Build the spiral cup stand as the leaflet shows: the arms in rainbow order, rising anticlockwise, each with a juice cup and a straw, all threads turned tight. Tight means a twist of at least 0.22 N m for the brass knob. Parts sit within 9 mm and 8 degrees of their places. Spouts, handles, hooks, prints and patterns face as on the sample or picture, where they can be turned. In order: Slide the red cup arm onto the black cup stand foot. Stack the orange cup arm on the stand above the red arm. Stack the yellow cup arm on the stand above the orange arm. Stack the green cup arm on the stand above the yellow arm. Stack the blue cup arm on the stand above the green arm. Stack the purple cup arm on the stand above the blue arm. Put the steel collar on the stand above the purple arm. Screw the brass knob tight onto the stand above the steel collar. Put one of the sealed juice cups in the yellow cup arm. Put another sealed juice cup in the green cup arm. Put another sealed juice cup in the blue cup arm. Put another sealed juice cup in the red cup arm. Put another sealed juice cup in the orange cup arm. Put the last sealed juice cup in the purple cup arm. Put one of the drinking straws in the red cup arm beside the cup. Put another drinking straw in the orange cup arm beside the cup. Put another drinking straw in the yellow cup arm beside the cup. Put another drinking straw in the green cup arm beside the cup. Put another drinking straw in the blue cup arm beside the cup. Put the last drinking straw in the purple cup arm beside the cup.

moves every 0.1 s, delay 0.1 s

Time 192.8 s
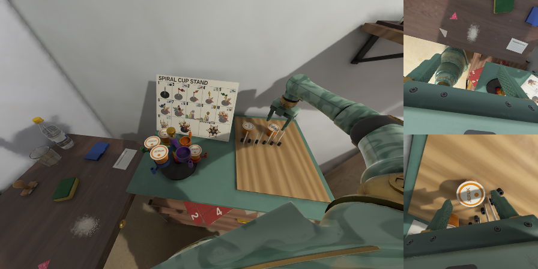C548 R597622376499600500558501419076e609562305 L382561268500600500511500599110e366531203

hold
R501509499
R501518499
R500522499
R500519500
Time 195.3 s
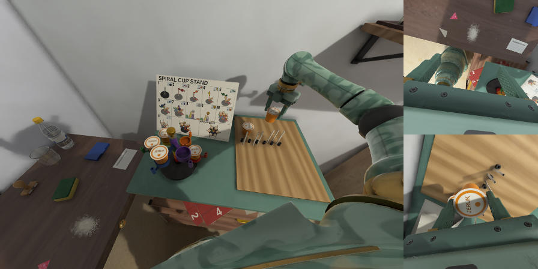C548 R582601373500600500555500416060e611555306 L382561268500600500511500599110e366531203

R439495487500506500500
R438500486500506500500
R438500486500505501500
R438500486499505501500
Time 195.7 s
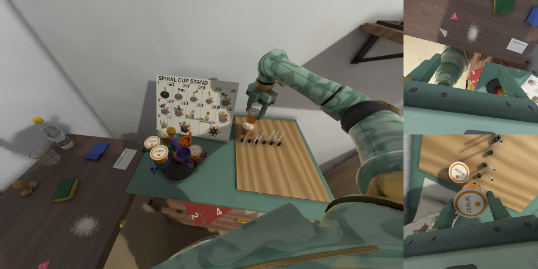C548 R557599368500600500547500412060e604556312 L382561268500600500511500599110e366531203

R439500486500506501500
R439500486500506500500
R440500486500506500500
R440500487500505500500
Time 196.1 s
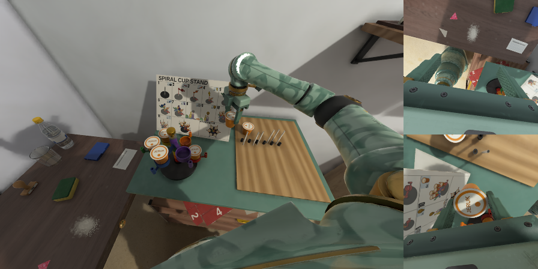C548 R531600362500600500540500408060e591557319 L382561268500600500511500599110e366531203

R440501487500505501500
R440501486500506501500
R441501486500506501500
R444504487500505500500e452504505
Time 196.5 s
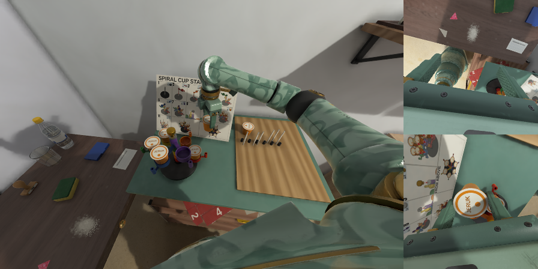C548 R506600357500600500532500405060e573557326 L382561268500600500511500599110e366531203

R449507488500504500500
R457515490500504500500
R466520492501503501500
R480523495
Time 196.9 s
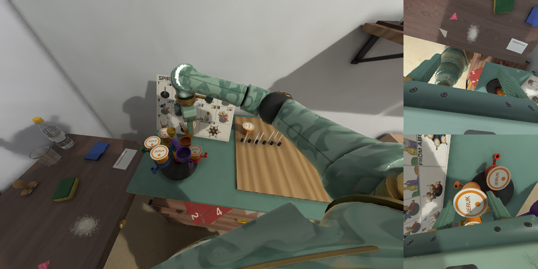C548 R486605353501600499526499403060e554559327 L382561268500600500511500599110e366531203

R492520498
R499513500
R501504500
hold
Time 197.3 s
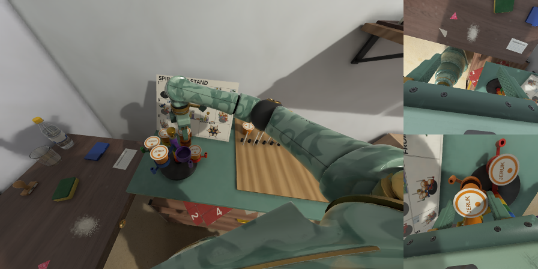C548 R482612352500600500525500403060e549564325 L382561268500600500511500599110e366531203

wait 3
R501499500
R501499500500501500500
hold
hold
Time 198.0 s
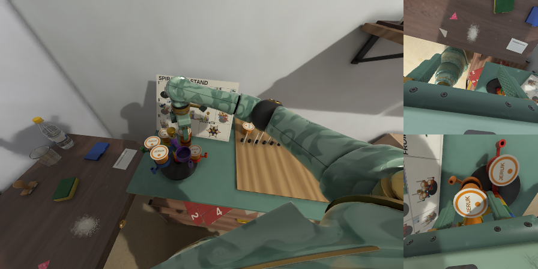C548 R482612352500600500525500403060e549564325 L382561268500600500511500599110e366531203

R501504499
R501509499499499500500
R501512499
R500512500500500500500
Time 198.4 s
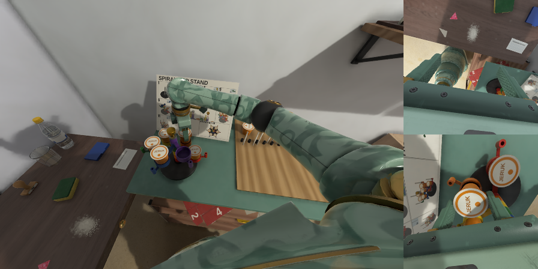C548 R483614352500600499525499403060e549565325 L382561268500600500511500599110e366531203

R500510499
R500506500
R500502500
hold
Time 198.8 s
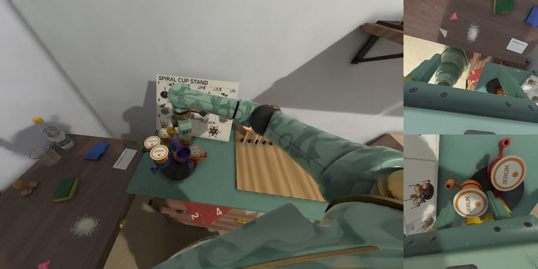C548 R482619352500600499525499403060e549567324 L382561268500600500511500599110e366531203

R500499499
hold
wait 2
R500500500500500500513
hold
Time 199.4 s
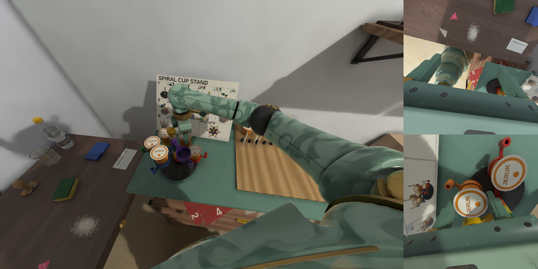C548 R482619352500600499525499403060e549567324 L382561268500600500511500599110e366531203

hold
hold
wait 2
R501488499
R504476498
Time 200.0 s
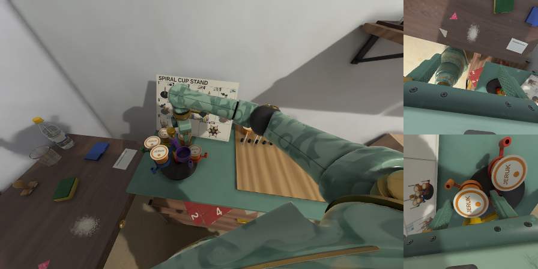C548 R482619352500600499525499403073e548567324 L382561268500600500511500599110e366531203

R519470493
R537473486
R552482483
R560493484
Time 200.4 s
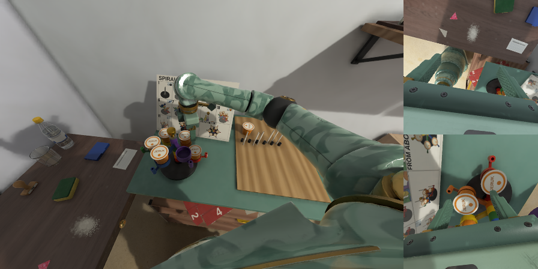C548 R492607348499600500525500403073e558562326 L382561268500600500511500599110e366531203

R564500489e562502487
R565502495499499500500
R565504503
R564504511
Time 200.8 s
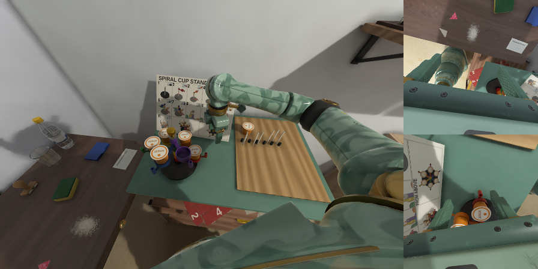C548 R518607345499600500526501403073e583562321 L382561268500600500511500599110e366531203

R561504520
R558504528500499499500
R553504535
R549504541500500499503
